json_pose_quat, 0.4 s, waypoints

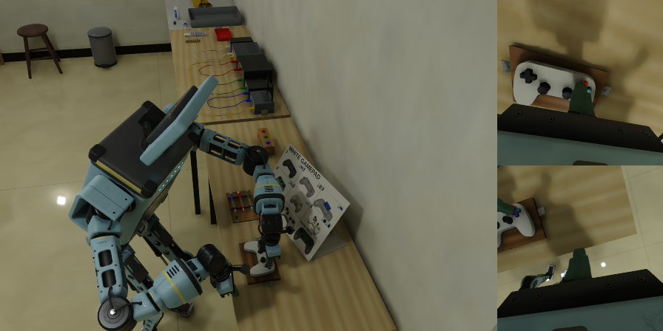R 511 -215 124, 31 17 -93, 49 -87 0, 0. L 557 7 52, 2 -1 -100, 59 -81 2, 0. Base. Camera 834 -958 1364, -28 72 -64, 93 38 2
{"right": {"position": [0.511, -0.215, 0.124], "rotation": [0.044, -0.951, -0.249, -0.176], "gripper": 0.000}, "left": {"position": [0.557, 0.007, 0.052], "rotation": [0.008, 0.951, 0.309, 0.007], "gripper": 0.000}, "base": [0.000, 0.000, 0.000]}

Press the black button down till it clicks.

{"right": {"position": [0.512, -0.215, 0.123]}, "left": {"position": [0.557, 0.008, 0.061], "rotation": [0.005, 0.951, 0.309, 0.006]}}
